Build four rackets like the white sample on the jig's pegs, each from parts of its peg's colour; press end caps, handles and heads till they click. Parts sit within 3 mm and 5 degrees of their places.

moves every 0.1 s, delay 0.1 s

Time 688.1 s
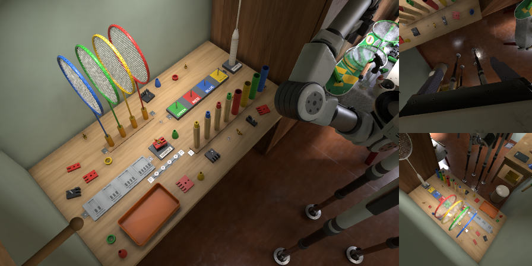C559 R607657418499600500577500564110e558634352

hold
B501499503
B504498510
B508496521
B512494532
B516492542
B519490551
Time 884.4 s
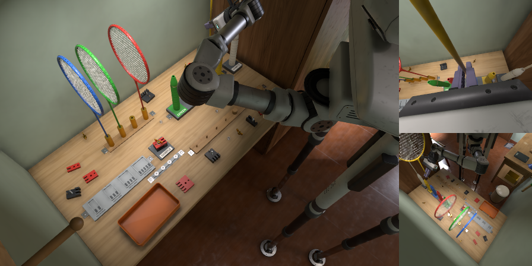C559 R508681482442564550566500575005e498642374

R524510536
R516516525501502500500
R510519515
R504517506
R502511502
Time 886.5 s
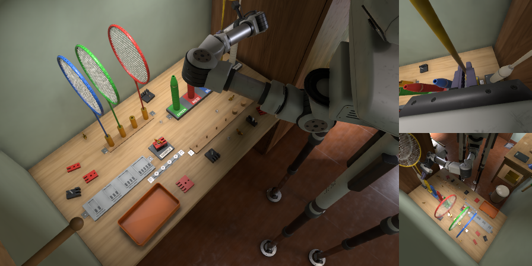C559 R519708499444564553569500573005e499654397

R499518501
R498519501
hold
hold
hold
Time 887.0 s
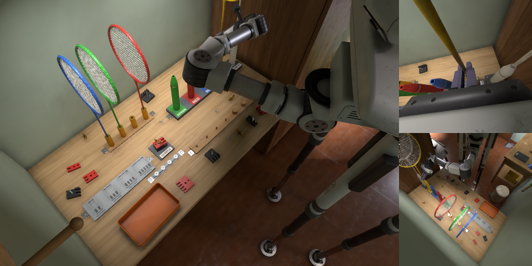C559 R519710500443563553569500573006e499656398

R499509499
R500505499
R500501499
R501498499
R501497499499500499500
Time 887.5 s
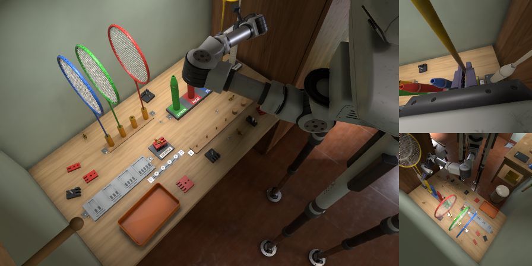C559 R519710499444564553569500573005e499655398

hold
hold
R500499499
R500501499500500500530
hold
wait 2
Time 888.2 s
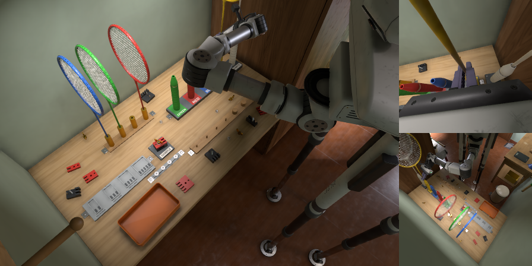C559 R519710499444564553569500572005e499655397

hold
hold
hold
hold
hold
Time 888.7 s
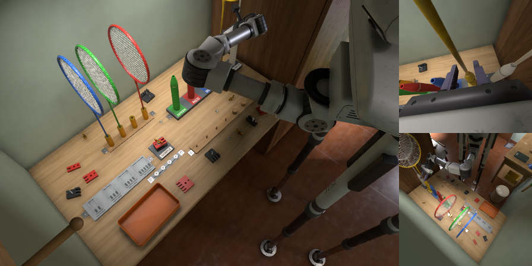C559 R519710499444564553569501572035e499655397

hold
hold
R503497498
R505494494
R508490488
R509488482499500499500
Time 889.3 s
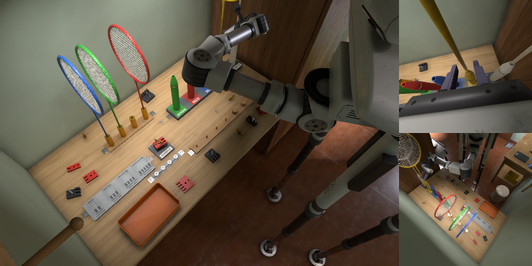C559 R520708498444564553569501572035e499654397

R504490473
R497495466499500499500e493497468
R486503458499499499500e491501456
R478509454498499498500e492503446
R471514454498499498500
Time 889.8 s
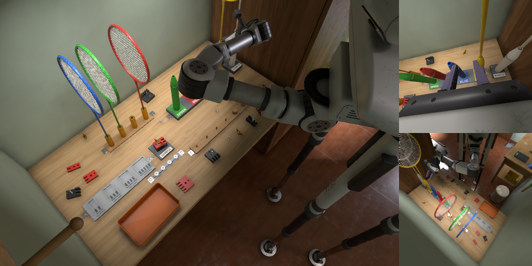C559 R519706481445566551568501573035e496652384

R468517455
R465519457499499499500
R464521458499499499500
R463522460499499499500
R463523461499498499500e513510447
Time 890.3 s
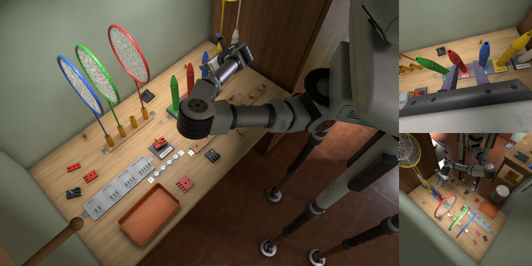C559 R502716458446568549568501574035e497654353

R462524462499498499500e515512451
R462526463499498499500
R460526465
R460527467499499499500
R457526470499498500500
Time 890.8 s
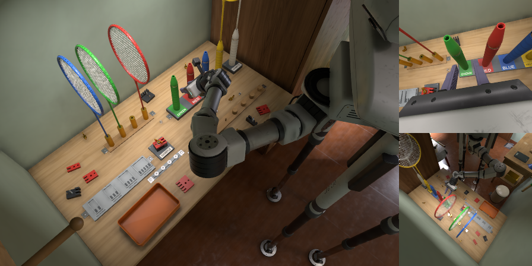C559 R482728440446570547566501575035e504659329

R456526473499498500500
R454526477500498500500
R452526483500498500500
R450524491500497500500
R450521499
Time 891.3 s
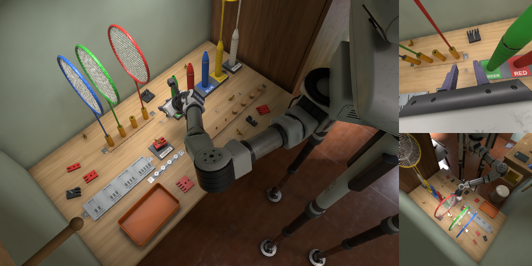C559 R458742428444570544563501578035e509664321

R455517507500498500500
R462514512
R471510515
R478507515
R485504512
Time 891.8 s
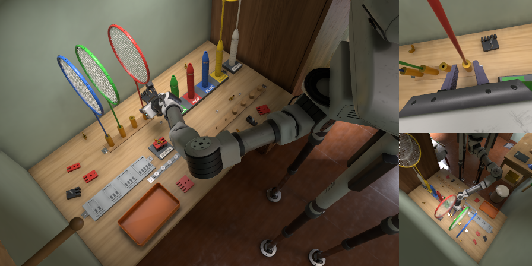C559 R438750432444571543561501579035e502668331

R491502508
R496501504
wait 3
R500500500500500500464
hold
hold
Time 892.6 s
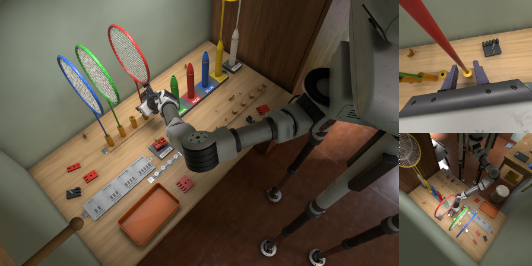C559 R435750435443570543561501579035e500669336

hold
hold
hold
hold
hold
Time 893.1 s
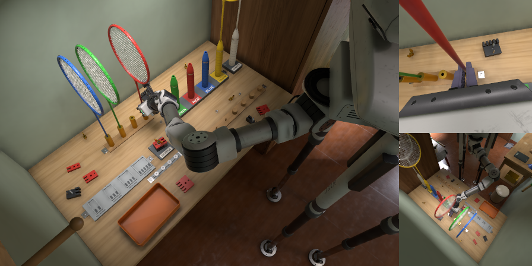C559 R435751435443570543561501579005e500669336

hold
R500499500
R500497500
R500493500
R500486500
R500478500
R500472499
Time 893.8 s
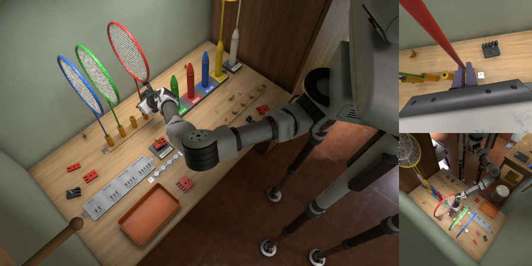C559 R435747435443570543561501579005e500666336

R500469499
R500469500
R500469500
R500474500
R500482500
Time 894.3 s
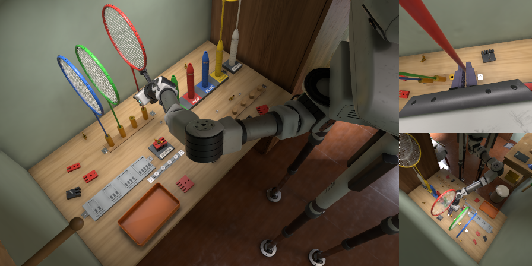C559 R435731435443570543561501579005e502653336

R500490500
hold
R500498500
hold
hold
R504496503500498500500
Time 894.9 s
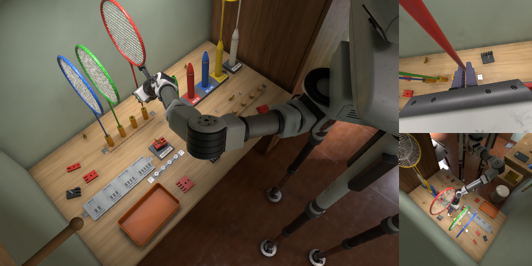C559 R435727435444571543561501579005e503649336

R510491506500496500500
R519483511500495500500
R526476515500494500500
R532470520500494500500
R534467522500495500500e500490509
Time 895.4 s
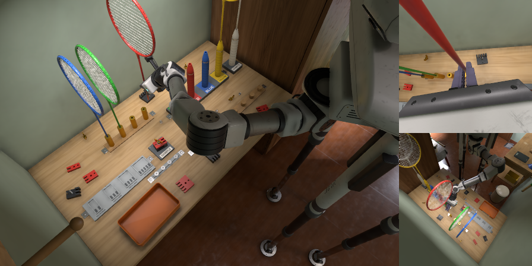C559 R444720440440570539555501584005e503646337

R534465523e499496507
R533464523e497502508
R532462523e497498509
R532462522500502500500e498495511
R533462521500503500500e497499510
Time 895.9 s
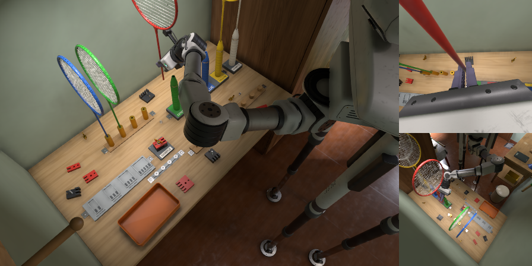C559 R461701452439570537552501585005e503643341

R534464520500504500500e498496511
R535469519500504500500e499492512
R536475517500505500500e496502513
R534487514500505500500e494508512
R529499511500504500500e495506511
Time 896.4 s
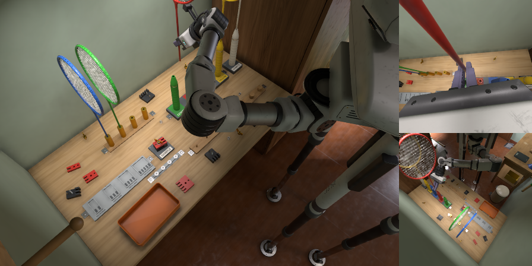C559 R479685461442570541558501581005e502641347

R520509508
R512514505500501500500
R505513502
R502509500
R500505500
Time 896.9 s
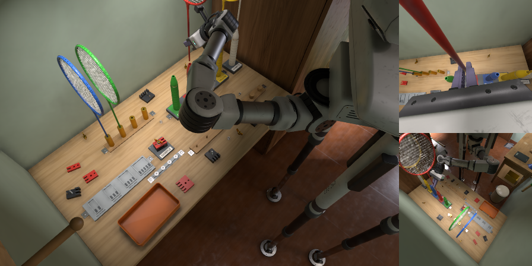C559 R486690464443570543561501579005e500644351

R500502500
hold
hold
R500505500
R501510500
R501513500
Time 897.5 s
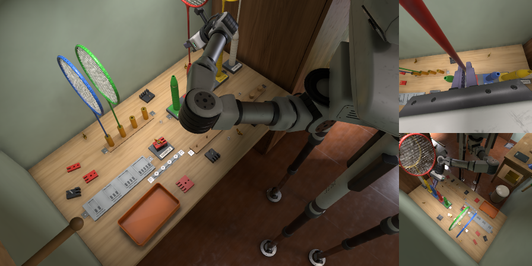C559 R486692464443570543561501579005e499645351

R500514500
R500519500
R500525500
R501529500
R500529500
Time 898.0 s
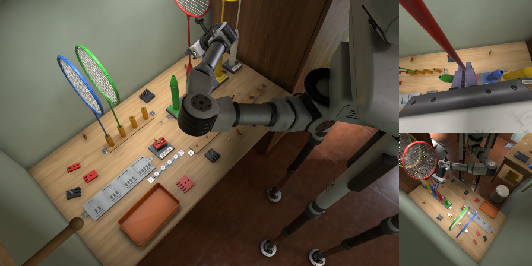C559 R486702464443570543561501579005e498649352

R499523500
R499517500
R499515501
R498519501
R497520501
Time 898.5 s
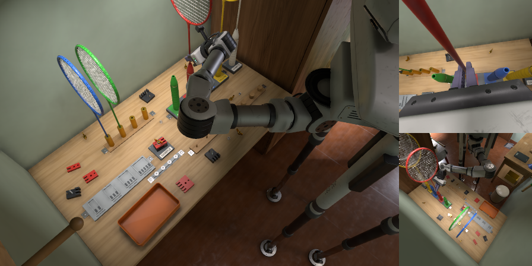C559 R486709464442569544561501579006e497654353

R498519500
hold
hold
R500509499
R501504498e500502499
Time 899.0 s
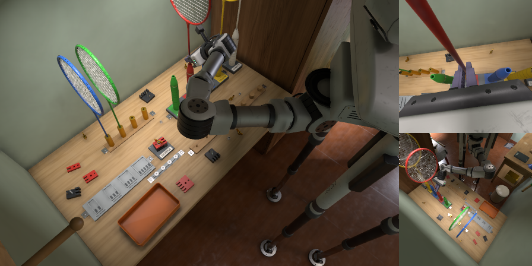C559 R486710465441568544561501579005e496655354

R501501499
R501498499
R501497499
hold
hold
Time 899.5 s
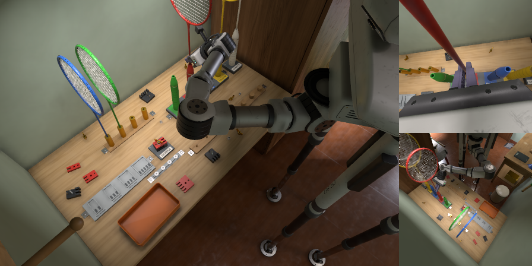C559 R486710464443570543561501579005e497655353

R500499499
R500501499500500500530
hold
hold
hold
hold
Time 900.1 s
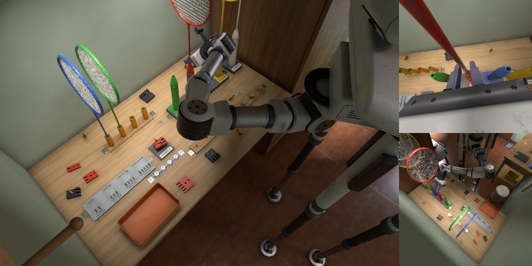C559 R486711464443570543561501580028e497655353

hold
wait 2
R503497499
R506493496
R509489490
R510486484
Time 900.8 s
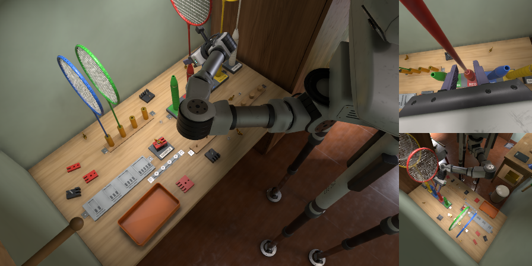C559 R487709463443570543561501579035e497654352

R506487476
R499492469
R489501463
R480509460
R471516459e520514452
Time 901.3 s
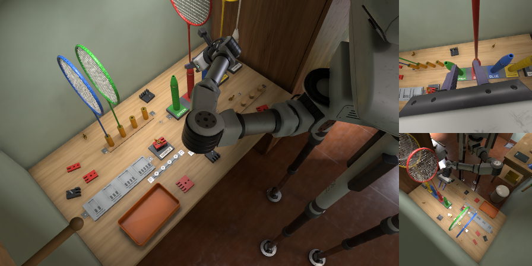C559 R488705450443570543561501579035e502651338

R466520461
R463524464
R461526467
R459527469
R459528471
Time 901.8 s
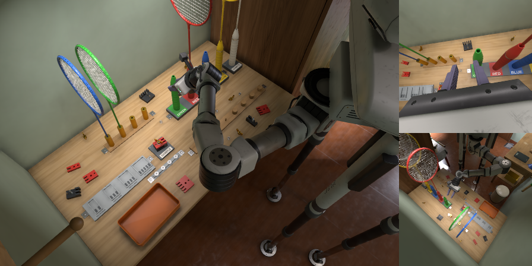C559 R471715431443570543561501579035e512658317

R459528472
R458528473
R457528474
R457529475
R457529477
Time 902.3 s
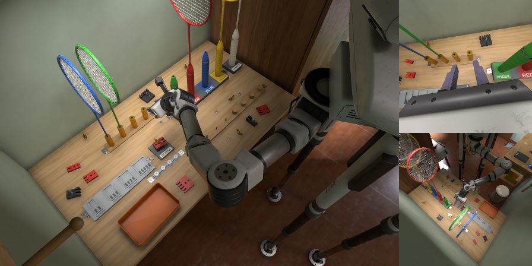C559 R450730416443570543561501579035e516663311

R457529478
R456528482
R456526487e485509516
R460521496e484510521
R465516504e483508524
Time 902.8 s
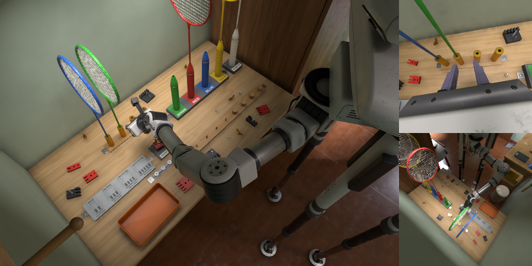C559 R427744406443571543561501579035e512667316

R473511510e483504524
R479508512
R485504510
R491502507
R496501504
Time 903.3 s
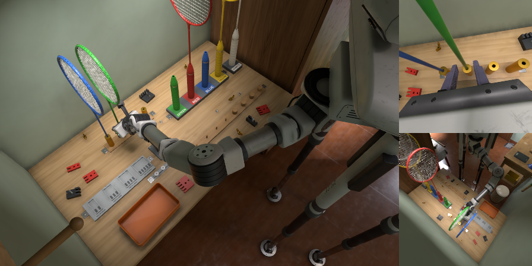C559 R414750410444571543561501579035e504670328

hold
hold
hold
R500500500500500500464
hold
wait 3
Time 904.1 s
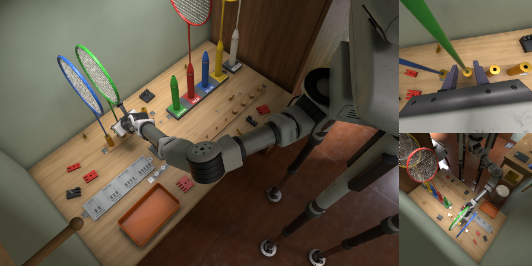C559 R413751411443571543561501579034e504670329

hold
hold
hold
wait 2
R500497500
R500493500
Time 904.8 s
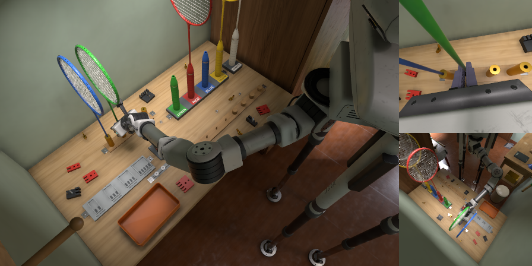C559 R413751411443571543561501579005e504670329

R500486500
R500478500
R500471500
R500468500
R500469499
